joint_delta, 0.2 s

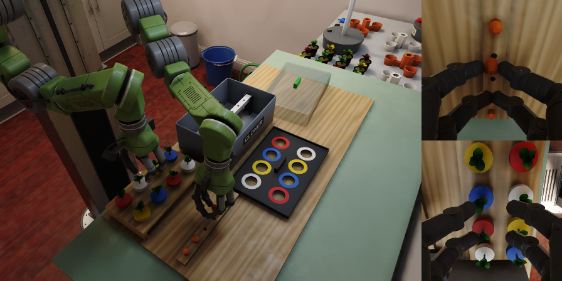R joints -8 -42 91 65 117 151 -55, 412 -154 166, 0 0 -100, -100 0 0, 30, tips 18 -23 147, 18 23 147, -18 23 147, -18 -23 147. L joints -27 32 26 37 156 107 -7, 578 -111 71, 0 -21 -98, 100 0 0, 12, tips 18 13 146, 18 -15 146, -18 -5 146, -18 7 146. Torso joints 799. Base. Camera 857 -464 774, -43 56 -71, 82 58 -3

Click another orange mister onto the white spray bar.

R499500500501500500501501t500499500i500500500m500500500r500500500 L530389624570435631417488t500496499i500503499m500505498r500495498 B500500500
